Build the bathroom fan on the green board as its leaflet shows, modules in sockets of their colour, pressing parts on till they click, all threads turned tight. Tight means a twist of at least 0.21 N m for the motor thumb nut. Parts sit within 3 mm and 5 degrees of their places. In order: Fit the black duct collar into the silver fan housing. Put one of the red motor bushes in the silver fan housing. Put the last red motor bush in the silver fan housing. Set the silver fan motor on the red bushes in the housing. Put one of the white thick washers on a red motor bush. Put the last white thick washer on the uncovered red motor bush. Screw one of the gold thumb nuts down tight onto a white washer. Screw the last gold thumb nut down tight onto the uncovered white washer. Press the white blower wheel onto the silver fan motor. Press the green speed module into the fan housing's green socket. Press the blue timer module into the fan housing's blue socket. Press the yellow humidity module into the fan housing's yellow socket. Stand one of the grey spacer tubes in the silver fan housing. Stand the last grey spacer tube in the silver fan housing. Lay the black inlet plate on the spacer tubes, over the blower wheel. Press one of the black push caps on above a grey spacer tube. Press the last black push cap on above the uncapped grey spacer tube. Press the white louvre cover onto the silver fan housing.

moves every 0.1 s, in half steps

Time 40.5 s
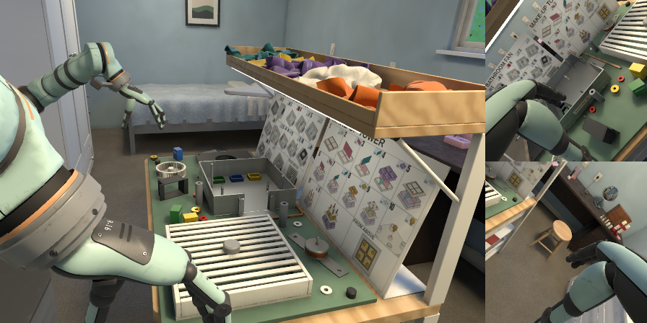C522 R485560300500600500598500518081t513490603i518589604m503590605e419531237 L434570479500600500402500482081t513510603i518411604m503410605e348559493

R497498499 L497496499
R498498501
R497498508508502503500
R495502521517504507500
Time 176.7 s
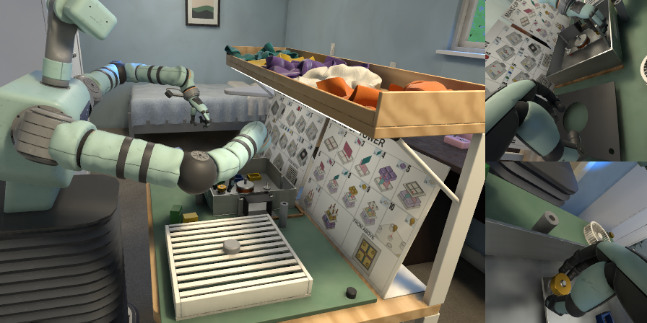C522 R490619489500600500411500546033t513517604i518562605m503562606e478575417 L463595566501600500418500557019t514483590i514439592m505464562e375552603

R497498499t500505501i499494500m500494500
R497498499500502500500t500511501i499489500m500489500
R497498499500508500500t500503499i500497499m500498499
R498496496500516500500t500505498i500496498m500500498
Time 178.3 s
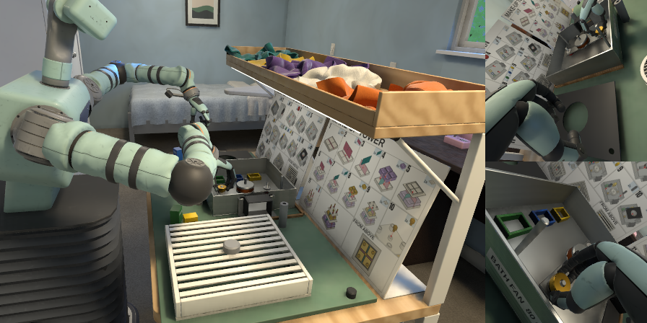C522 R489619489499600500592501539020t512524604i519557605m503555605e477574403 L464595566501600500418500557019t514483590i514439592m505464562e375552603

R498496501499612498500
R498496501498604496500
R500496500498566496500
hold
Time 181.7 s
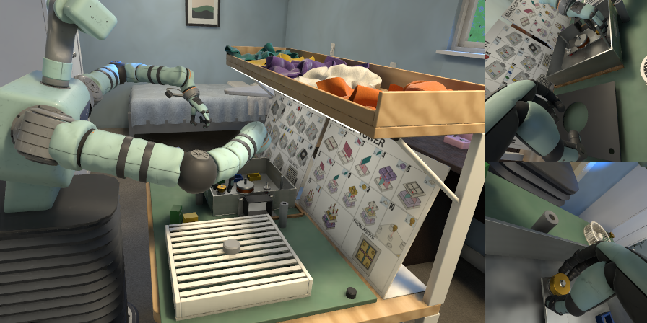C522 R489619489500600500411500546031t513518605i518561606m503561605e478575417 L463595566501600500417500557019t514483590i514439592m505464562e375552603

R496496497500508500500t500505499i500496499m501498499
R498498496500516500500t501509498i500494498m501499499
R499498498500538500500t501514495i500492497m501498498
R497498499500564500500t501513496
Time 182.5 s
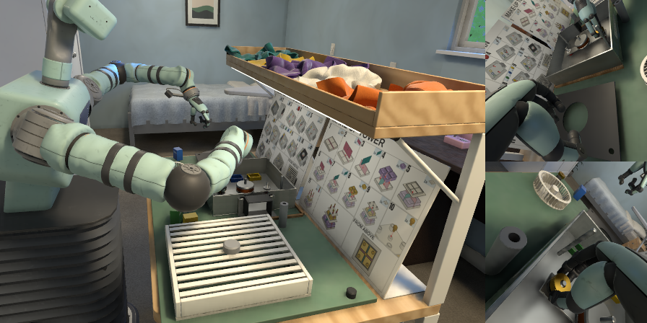C522 R489619489500600499481501598020t513524604i518556605m504557605e476575397 L463595566501600500417500556019t514483590i514439592m505464562e375552603

R497498499502610499500t502515496i499489497
R497498499502610499500i499490497m500495498e499498498
R499496498502610499500
R499496498502612499500
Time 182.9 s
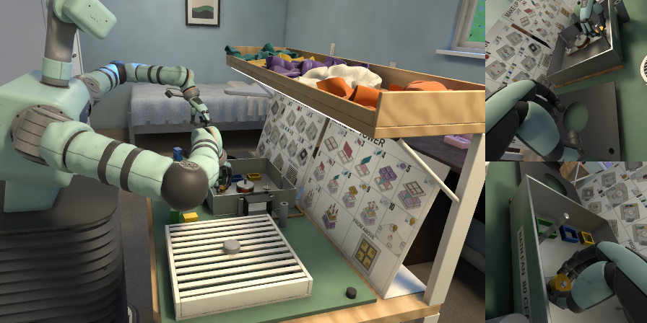C522 R489619489499600500560501580020t512524604i518556605m504557605e476573396 L464595567501600500417500556019t514483590i514439592m505464562e375552603

R499498498499612498500
R499496498499612498500
R501496497497612499500e512472602
R501496497496604497500t505514496m500493498
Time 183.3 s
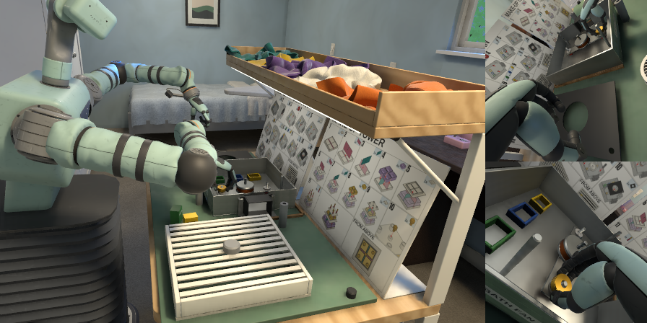C522 R489620490498600501600502508020t511524604i519556605m504558605e479571413 L463595567500600500417500556019t514483590i514439592m505464562e375552603

R501494497496564497500
R500494496498524496500
hold
Rt508515496
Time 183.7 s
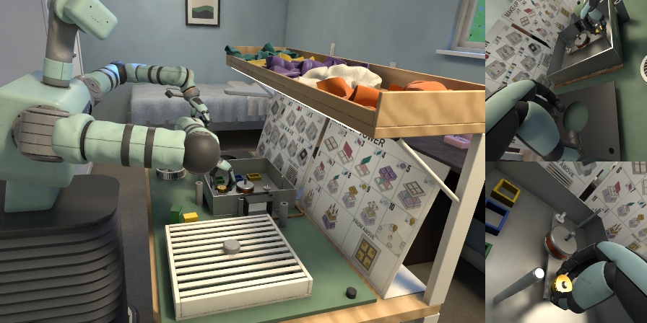C522 R489619490500600500598500479020t510524604i519555605m504558605e479566421 L464595567501600500418500557019t514483590i514439592m505464562e375552603

hold
R499496498500500500500
Rt509515495
R498496496
hold
R499496498500500500500
hold
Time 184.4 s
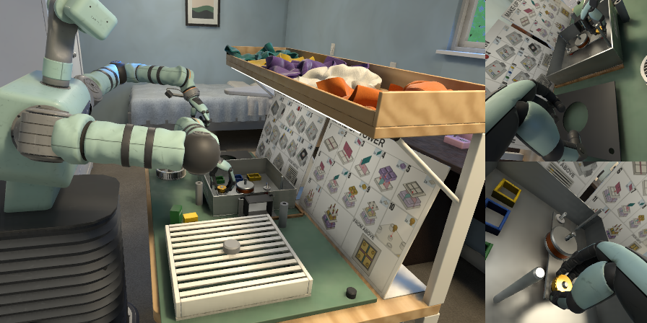C522 R489620490500600500598500480020t511524604i519554605m503558605e479566421 L464595567501600500417500557019t514483590i514439592m505464562e375552603

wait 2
Rt509514496
R498496496500500500500t504507499i499496499m500496499
R497496495500498500500t499500500i500501500m500501500
R497496495500494500500t497499500
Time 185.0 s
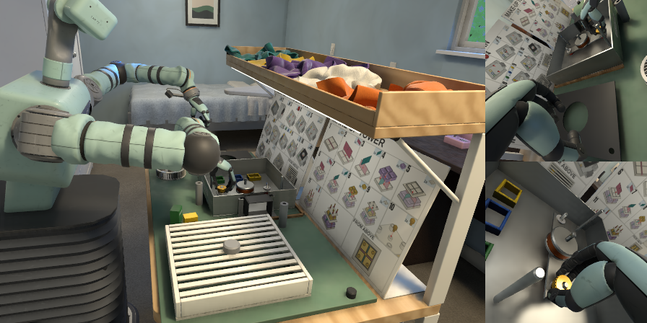C522 R489620490500600500598500481020t515524604i519555605m503559606e479566421 L464595567500600500417500556019t514483590i514439592m505464562e375552603

R497496495500484500500t496498500i500502500m500502500
R497496495500452500500t497498500i500502500m500502500
R497498495501420502500t499497500i500503500m500503500
R499498494500408500500t500495500i499505500m500503500
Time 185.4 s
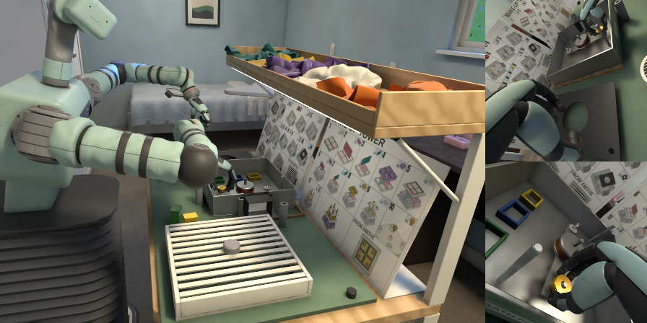C522 R489619489499600499599501515026t511521604i519558605m503561606e478572411 L463595566501600500418500557019t514483590i514439592m505464562e375552603

R500498496500404500500m500501500
R499498498500402500500t501497500i499503500
R499498498503402501500
R498496496503404501500
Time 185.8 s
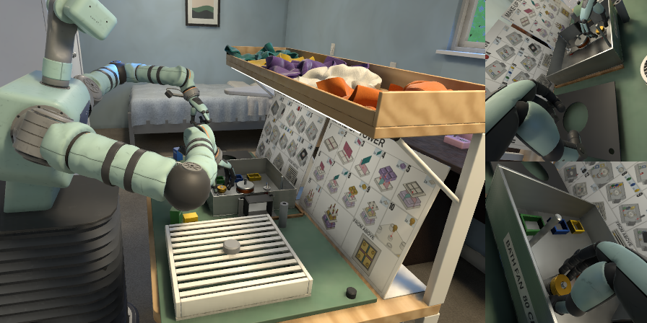C522 R489620489500600498563501577033t512517604i518562605m503562606e476575397 L463595567501600500417500556019t514483590i514439592m505464562e375552603

R500496496503404501500
R501496497503404501500
R502496499503410501500
R500496500503444501500
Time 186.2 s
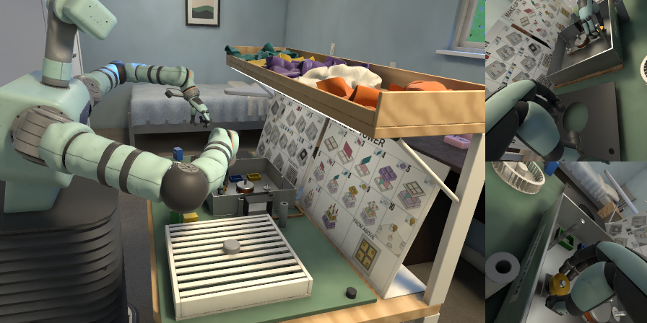C522 R489620489501600499498501600033t512517604i518562605m503562606e475574395 L464595566501600500417500556019t514483590i514439592m505464562e375552603

hold
R497496499501498502500
hold
R497496499500500500500
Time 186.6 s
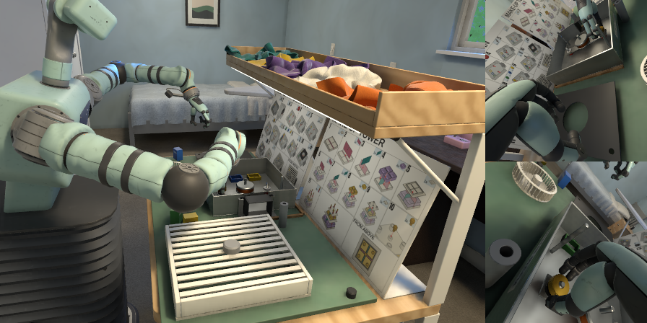C522 R489619489500600500490500599033t512517604i518562605m503562606e475574395 L463595566501600500418500557019t514483590i514439592m505464562e375552603

Rt500503500i500498500m500496500
R499498498t500505500i500496500m500494500
Rt500505500i500496500m500494500
Rt500505500i500496500m500494499
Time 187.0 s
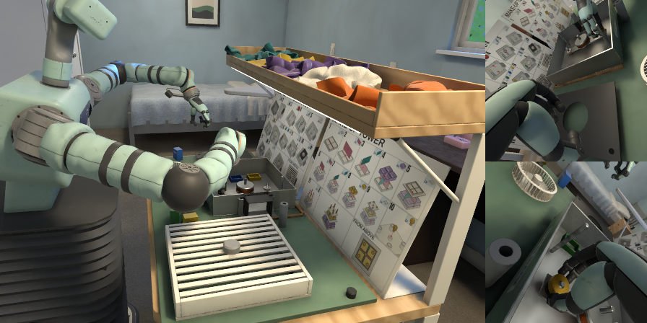C522 R489619489500600500490500599025t512520605i518558605m503557606e475574395 L464595566501600500418500557019t514483590i514439592m505464562e375552603

Rt500499500i500496500m500494500
Ri500496500m500494500
Rt501506499i499498500m500498499
Rt502518496i499493498m501497498
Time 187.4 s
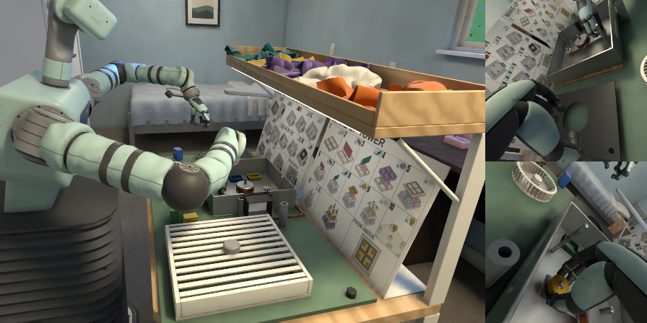C522 R489619489500600500490500599023t512519605i518556605m503553606e475574396 L463595567501600500417500557019t514483590i514439592m505464562e375552603

Rt503526491i499487495m501494496
Rt502524492
R497496499500504500500t501521493i499488496m500492497
R498496496500530500500t501519494
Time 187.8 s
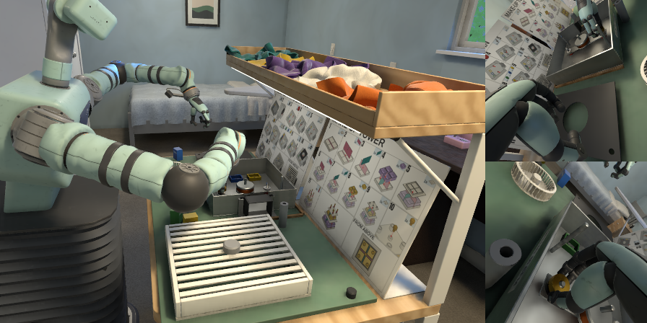C522 R489619489500600500494500600020t512523604i518556605m503554605e475574395 L464595566500600500418500557019t514483590i514439592m505464562e375552603

R497496495500560500500
R497496495500572500500t503520493i500487496
R495496496500572500500t505522492i500485495m501492497
R495496496502574499500t508524491i499484495m501490496
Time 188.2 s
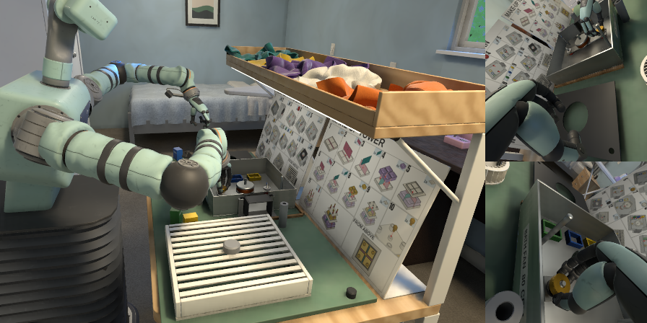C522 R489620489499600500545501589017t506525603i519555605m503555605e475571393 L464595567500600500417500556019t514483590i514439592m505464562e375552603

R498496496501570497500t510525491
R498494496499544498500t513524491i498484494m500488495
hold
R498496496500504500500
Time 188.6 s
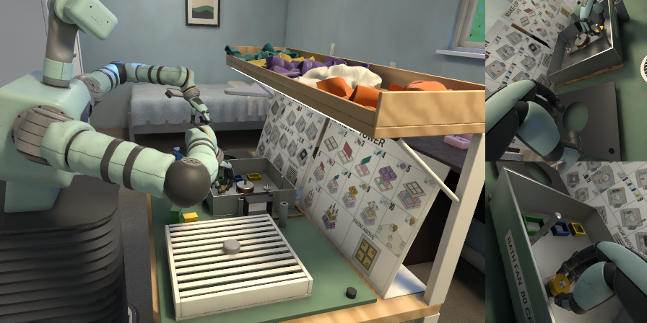C522 R489619489500600500566500575016t505526603i519554605m503555605e476572396 L464595567500600500418500557019t514483590i514439592m505464562e375552603

Rt516524491
R496494497500504500500
R496496497500518500500
R496496497500534500500t517525490
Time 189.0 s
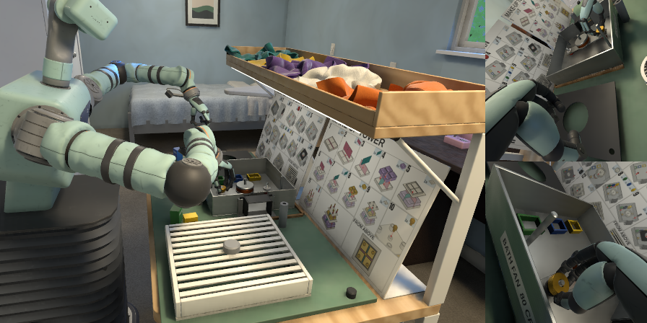C522 R489620488500600501573500568015t506526603i520555605m503552605e476572397 L464595566500600500418500557019t514483590i514439592m505464562e375552603

R496496497497542499500i497482494m501492497
R496496500497540499500
R496496500500526500500
Rt515523490i498481493m500497499
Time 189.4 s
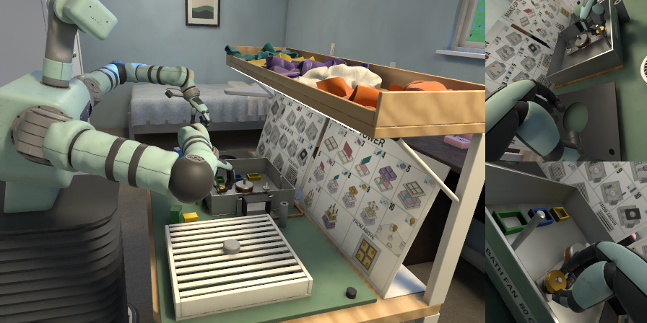C522 R489620488500600500587500550012t509527603i518556605m503547603e477572401 L464595566500600500418500557019t514483590i514439592m505464562e375552603

hold
hold
R496496502500494500500t511517494i499485495m500499500
R497496499500488500500t504506499i499495499m501500500
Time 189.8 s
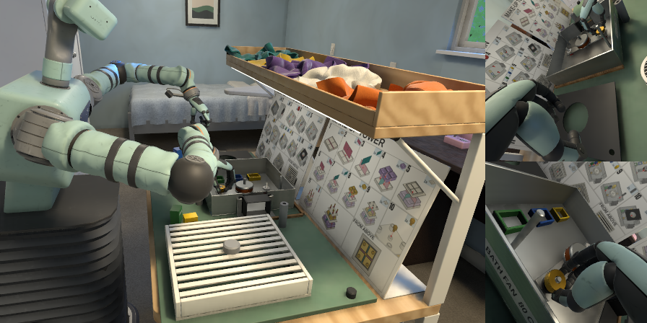C522 R490620488500600500586500551012t510527604i518556605m503547603e477572401 L464595566500600500418500557019t514483590i514439592m505464562e375552603

R496496500498488501500t500499500i500501500m500501500
R496496502498490501500i500501500m500502500
R496496502500492500500t500498500i500501500m500502500
R497496499t501498500i500502500m500503500
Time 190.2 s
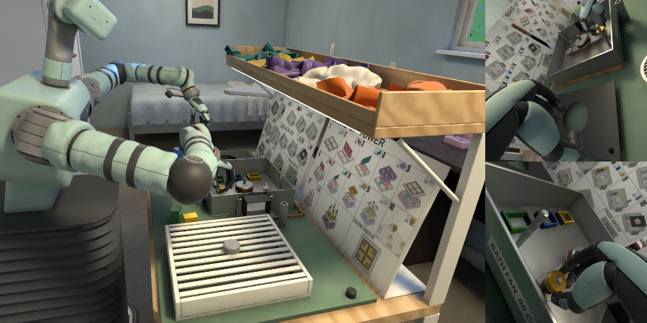C522 R489619488500600500582500558017t509525604i518558606m503549603e477572400 L463595567501600500417500556019t514483590i514439592m505464562e375552603

R497496499500498500500t502495500i500505500m500508501
Rt503490500i500508499m500515501
R499490498i500505499m500511501
R498482496t502495501i500501500
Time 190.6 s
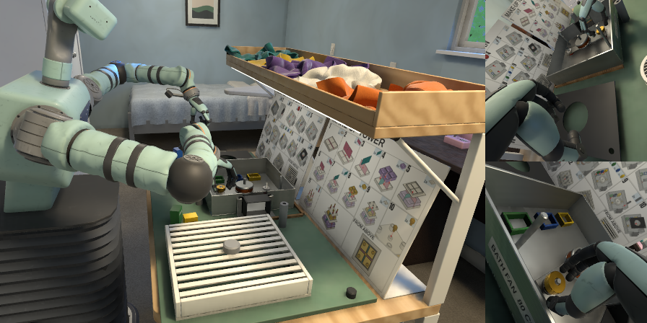C522 R489618488500600500581500558036t512516604i518565605m503562605e477571400 L463595567501600500417500556019t514483590i514439592m505464562e375552603

R498472496
R499466498
R499476498m500501501
hold
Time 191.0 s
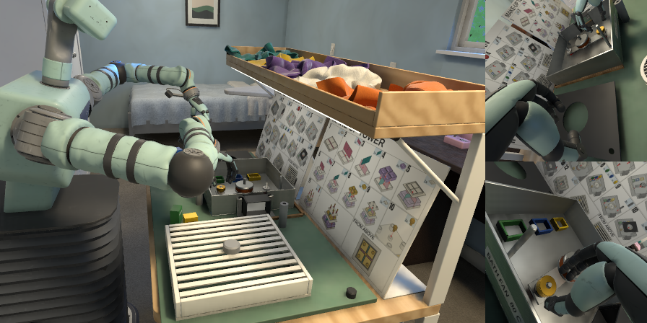C522 R489613488500600500581500559036t513515605i518564606m503563605e477568399 L463595567501600500418500557019t514483590i514439592m505464562e375552603

hold
hold
R494468501500498500500t500499500i500501500m500501500
R485438510500494500500
R465428532502486499500
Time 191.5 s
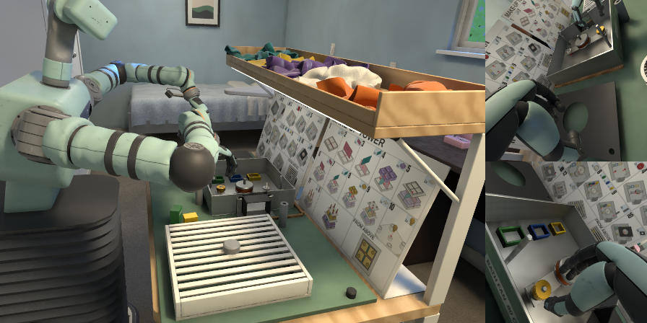C522 R489609489500600500580500559037t513514605i518564606m503564606e478564400 L464595566500600500418500557019t514483590i514439592m505464562e375552603

R441430555502476499500
R427446572501470497500
R420464580501466497500
R415480583504464498500
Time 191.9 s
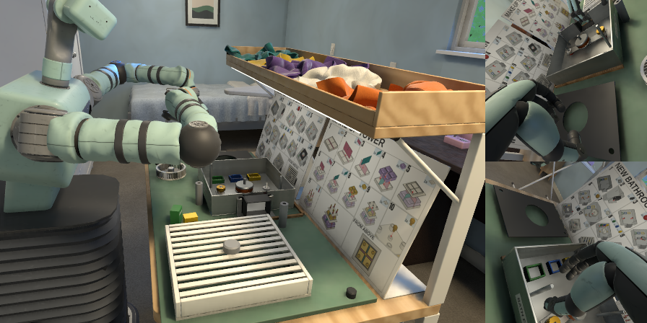C522 R474596505502600500565498576038t513514605i518565606m503565606e480558415 L463595567500600500417500557019t514483590i514439592m505464562e375552603

R412488582504464500500
R414492581504464500500
R415496583504464500500
R413498584504464500500e474524588
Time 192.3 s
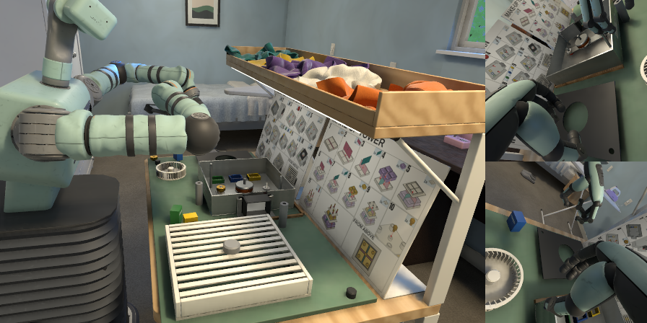C522 R457595521502600503545497589038t513514605i518565606m503565606e477559434 L464595566500600500418500557019t514483590i514439592m505464562e375552603

R413500584504464500500e467526585
R415502583506464499500e462524583
R415506583506464499500e456526579
R416516582504464500500
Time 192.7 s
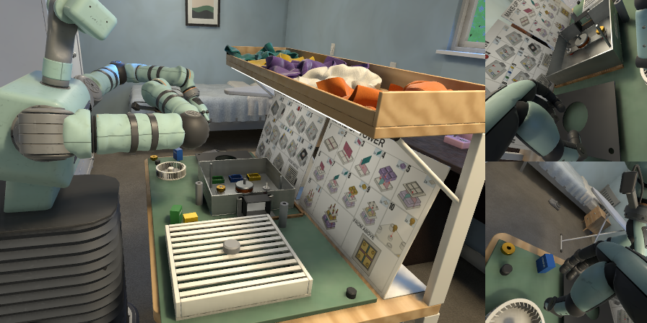C522 R436596543501600505516495599038t513514605i518565606m503565606e469563454 L463595567500600500418500557019t514483590i514439592m505464562e376552603

R419526578504466500500
R426548570507470501500e447534559
R438566559507474501500e456514545
R464568535504484500500e472494528
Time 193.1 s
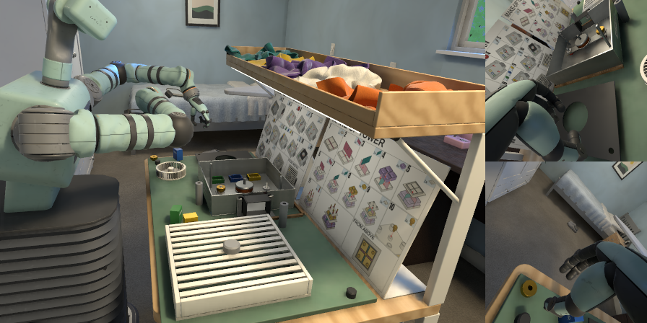C522 R420606559499600507493493599038t513514605i518565606m503565606e458567468 L463595567500600500418500557019t514483590i514439592m505464562e376552603

R487556514503492501500e487490514
R496532502503498501500e496498505
R501510497e500502500
hold
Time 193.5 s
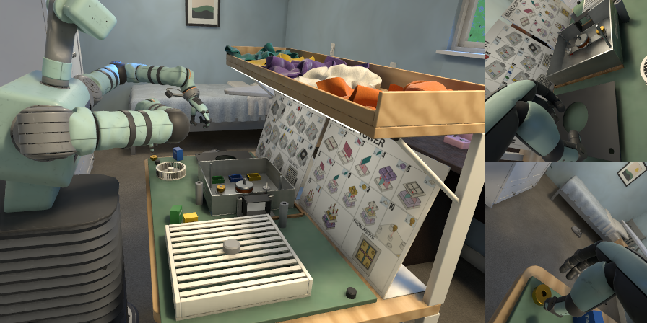C522 R419615561499600508490492599038t513514605i518565606m503565606e456566469 L463595566501600500418500557019t514483590i514439592m505464562e376552603

hold
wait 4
R500496496
hold
hold
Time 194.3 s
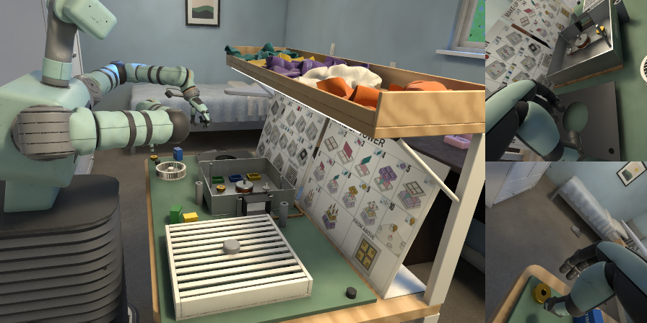C522 R419615561499600509490491599038t513514605i518565606m503565606e456566469 L463595567501600500418500557019t514483590i514439592m505464562e376552603

hold
R496518497e497502504
R496540497e494500505
R498544496e494498505
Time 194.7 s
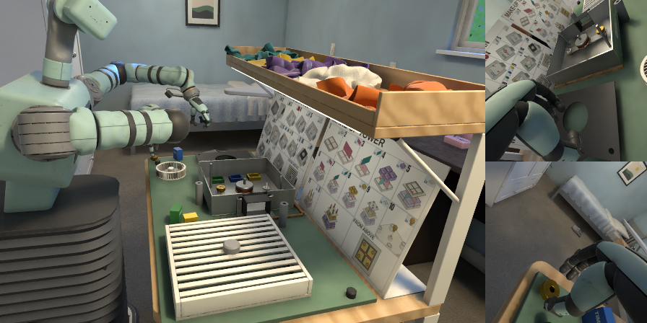C522 R419620561499600509490491599038t513514605i518565606m503565606e456566470 L464595567501600500418500557019t514483590i514439592m505464562e376552603

R500538496e492496506
R500522496e496500505
R498504496
hold
hold
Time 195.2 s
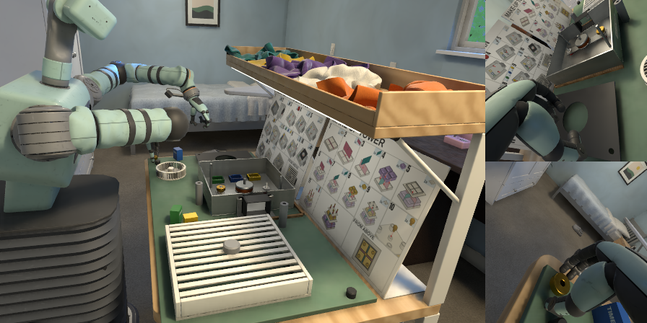C522 R419625561499600508490491599038t512514605i518565606m503565606e455565470 L463595566501600500418500557019t514483590i514439592m505464562e376552603

Rt500506500i500494500m500494500
hold
Ri500494500m500494500
Rt500506500i500494500m500494500
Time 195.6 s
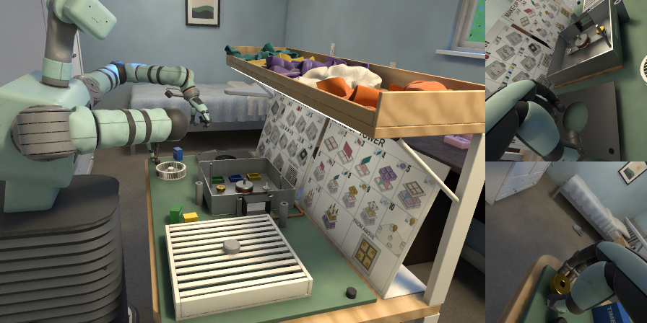C522 R419625561499600508490492599028t512518605i518559606m503559606e455565470 L463595566501600500418500557019t514483590i514439592m505464562e376552603

Rt500505500
Rt501504499i499497499m500498499
Rt501509498i499495499m500498499
Rt501514496i499492497m501496498
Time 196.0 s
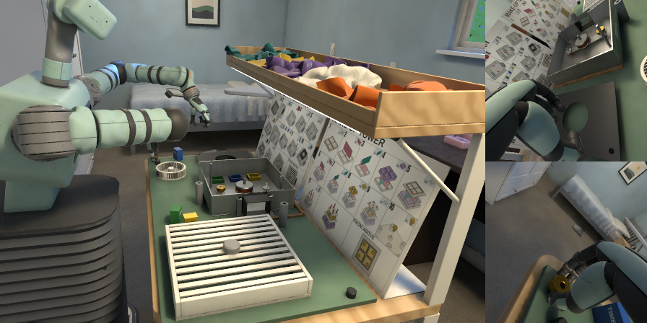C522 R419625561499600508490492599022t513522605i518556605m503556605e455565470 L463595567501600500418500557019t514483590i514439592m505464562e376552603

Rt501510497i500494498m501497499
Ri500493498m500496499
Rt500509498
hold
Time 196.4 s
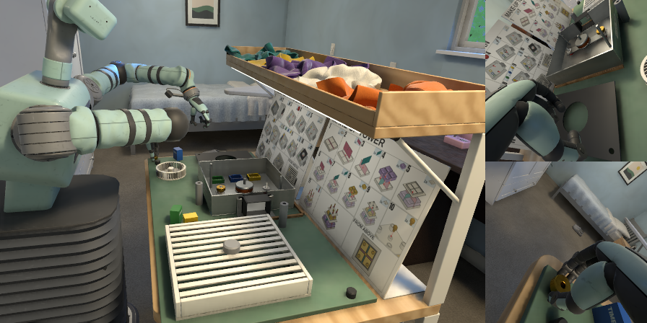C522 R419625561499600509490491599021t513522604i518555605m503555605e455565470 L463595567501600500418500557019t514483590i514439592m505464562e376552603

hold
R503470496
R512442492e512454494
R534430478e528440476
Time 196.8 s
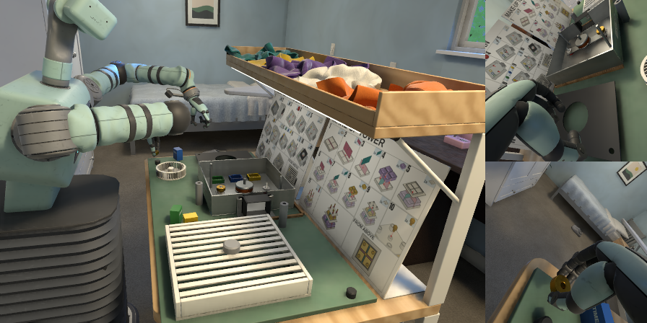C522 R421617560499600509490491599021t512522604i518555605m503555605e457560470 L463595567501600500418500557019t514483590i514439592m505464562e376552603

R558426463
R577438453t501512497
R589456445t501513496i499492498m501495498
R596470441t501514496
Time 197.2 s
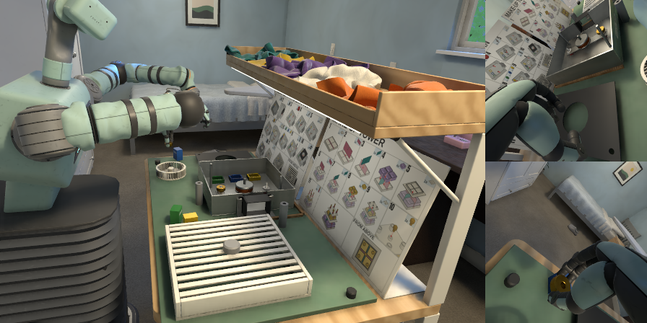C522 R438606550499600509490491599020t513522604i518555605m503555605e467551457 L464595566501600500418500557019t514483590i514439592m505464562e376552603

R598480442
R598486442
R599492439
R597496440
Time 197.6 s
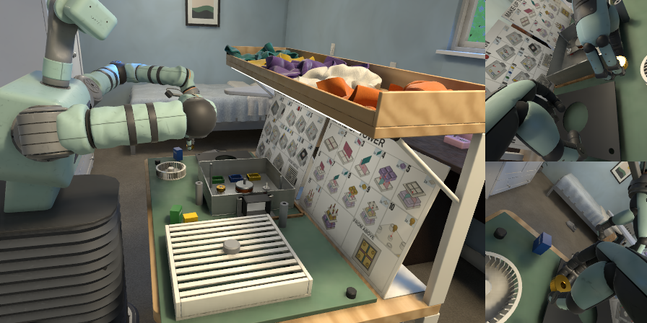C522 R460604537499600509490491599020t513522604i517555605m504555605e475552440 L463595567501600500417500557019t514483590i514439592m505464562e375552603

R598496442
R598496442t500511497i500493498
R597498440t501512497i500492498
R597498440t501513497
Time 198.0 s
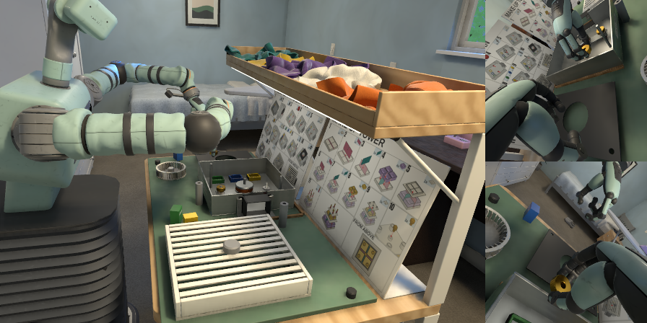C522 R482604524499600509490491599020t512522604i518555605m504555605e479556426 L464595567501600500417500557019t514483590i514439592m505464562e375552603

R598498442
R597498443
R596498441
R596498441
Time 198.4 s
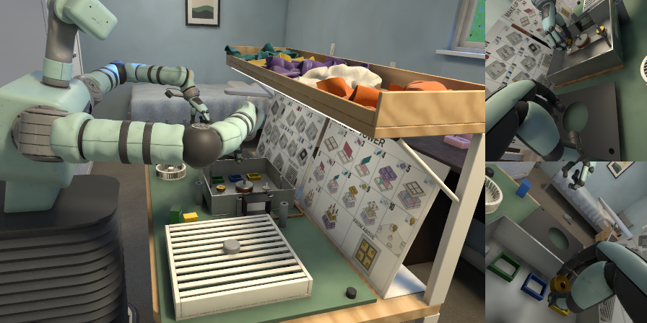C522 R504604511499600509490491599020t512522604i518554605m504555605e480561418 L464595567501600500417500557019t514483590i514439592m505464562e375552603

R597502443
R593516445
R584528449
R556538464
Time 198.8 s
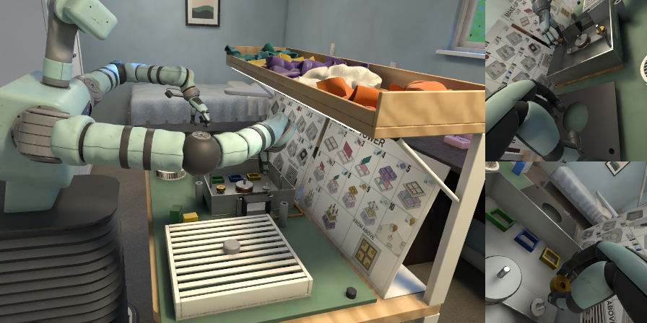C522 R523609500498600509490491599020t512522604i518554605m504555605e479566419 L464595566501600500417500556019t514483590i514439592m505464562e375552603

R528540481
R507526492
hold
R497496499499500498500t500511497i500494498m500496498
